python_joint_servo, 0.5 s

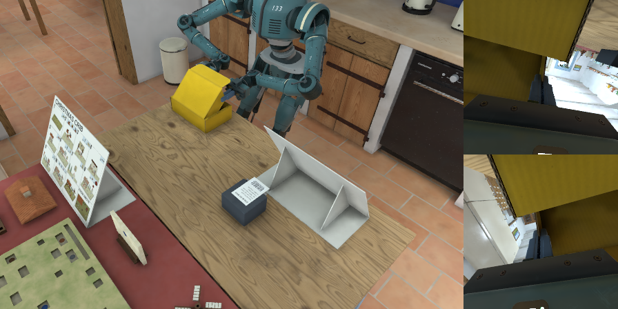R joints 64 36 -108 118 -31 -93 110, 500 -120 927, 100 -4 -6, 5 100 4, 2. L joints 57 34 -100 117 -34 -90 103, 504 101 928, 100 3 -6, -3 100 -3, 2. Torso joints 383. Base. Camera 1384 1035 1816, -51 -51 -69, -71 71 0
right.servo_j([1.118, 0.624, -1.886, 2.064, -0.548, -1.619, 1.913])
right.gripper.move(0.002)
left.servo_j([0.999, 0.595, -1.739, 2.034, -0.591, -1.563, 1.798])
left.gripper.move(0.002)
torso.move(0.383)
base.move(0.000, 0.000, 0.000)

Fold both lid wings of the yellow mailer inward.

right.servo_j([1.086, 0.614, -1.940, 2.012, -0.679, -1.636, 1.964])
right.gripper.move(0.000)
left.servo_j([0.964, 0.582, -1.790, 1.973, -0.717, -1.582, 1.839])
left.gripper.move(0.000)
